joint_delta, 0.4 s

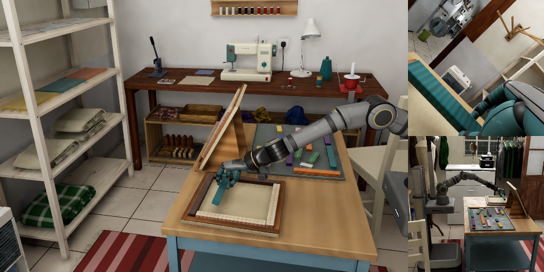R joints -17 56 -3 62 113 -15 -100, 716 148 66, 37 0 -93, 93 -5 37, 10, tips 13 23 104, 13 54 105, 6 38 53. Torso joints 469. Base. Camera 539 1178 702, 21 -89 -40, -98 -21 -3

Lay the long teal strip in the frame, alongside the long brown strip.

R561618609320552448356490t501512497i502487496m500500500 B500500500
